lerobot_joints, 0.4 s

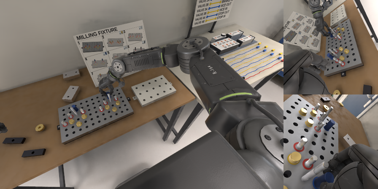R joints 85 30 -109 79 111 -35 -34, 568 -54 62, 0 0 -100, 34 94 0, 12, tips 13 27 104, 20 52 105, 5 52 105, -8 36 47, -18 35 43. L joints 104 87 -103 110 118 -64 -49, 429 338 209, 0 0 -100, -42 91 0, 81, tips 13 10 103, 18 -89 104, 3 -90 105, -11 -90 102, -24 -88 86. Torso joints 770. Base. Camera 121 -32 582, 54 -28 -79, -45 -89 0
{"right_j1.pos": 85.2, "right_j2.pos": 30.0, "right_j3.pos": -108.6, "right_j4.pos": 79.3, "right_j5.pos": 110.7, "right_j6.pos": -35.1, "right_j7.pos": -33.9, "right_grip.pos": 15, "right_thumb_x.pos": 12.5, "right_thumb_y.pos": 26.6, "right_thumb_z.pos": 104.2, "right_index_x.pos": 20.4, "right_index_y.pos": 51.5, "right_index_z.pos": 105.1, "right_middle_x.pos": 4.5, "right_middle_y.pos": 51.6, "right_middle_z.pos": 105.2, "right_ring_x.pos": -8.4, "right_ring_y.pos": 35.9, "right_ring_z.pos": 46.7, "right_little_x.pos": -18.1, "right_little_y.pos": 35.3, "right_little_z.pos": 43.0, "left_j1.pos": 103.9, "left_j2.pos": 86.8, "left_j3.pos": -103.0, "left_j4.pos": 109.6, "left_j5.pos": 117.6, "left_j6.pos": -63.9, "left_j7.pos": -48.7, "left_grip.pos": 100, "left_thumb_x.pos": 12.7, "left_thumb_y.pos": 10.3, "left_thumb_z.pos": 103.3, "left_index_x.pos": 17.7, "left_index_y.pos": -89.0, "left_index_z.pos": 104.3, "left_middle_x.pos": 3.3, "left_middle_y.pos": -89.5, "left_middle_z.pos": 105.2, "left_ring_x.pos": -10.5, "left_ring_y.pos": -90.1, "left_ring_z.pos": 102.1, "left_little_x.pos": -23.6, "left_little_y.pos": -87.9, "left_little_z.pos": 85.7, "t1.pos": 769.6, "forward.pos": 0.0, "left.pos": 0.0, "turn_left.pos": 0.0}

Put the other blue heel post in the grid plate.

{"right_j1.pos": 84.7, "right_j2.pos": 30.0, "right_j3.pos": -108.6, "right_j4.pos": 79.2, "right_j5.pos": 110.5, "right_j6.pos": -34.9, "right_j7.pos": -34.1, "right_grip.pos": 0, "right_thumb_x.pos": 12.4, "right_thumb_y.pos": 34.7, "right_thumb_z.pos": 102.2, "right_index_x.pos": 19.4, "right_index_y.pos": 46.5, "right_index_z.pos": 104.0, "right_middle_x.pos": 4.5, "right_middle_y.pos": 47.7, "right_middle_z.pos": 104.1, "right_ring_x.pos": -8.5, "right_ring_y.pos": 36.0, "right_ring_z.pos": 46.3, "right_little_x.pos": -17.8, "right_little_y.pos": 35.3, "right_little_z.pos": 43.1, "left_j1.pos": 103.9, "left_j2.pos": 86.7, "left_j3.pos": -103.0, "left_j4.pos": 109.6, "left_j5.pos": 117.6, "left_j6.pos": -63.9, "left_j7.pos": -48.7, "left_grip.pos": 100, "left_thumb_x.pos": 12.6, "left_thumb_y.pos": 10.3, "left_thumb_z.pos": 103.3, "left_index_x.pos": 17.8, "left_index_y.pos": -89.0, "left_index_z.pos": 104.3, "left_middle_x.pos": 3.3, "left_middle_y.pos": -89.5, "left_middle_z.pos": 105.2, "left_ring_x.pos": -10.6, "left_ring_y.pos": -90.1, "left_ring_z.pos": 102.1, "left_little_x.pos": -23.6, "left_little_y.pos": -87.9, "left_little_z.pos": 85.7, "t1.pos": 769.6, "forward.pos": 0.0, "left.pos": -0.2, "turn_left.pos": 0.0}
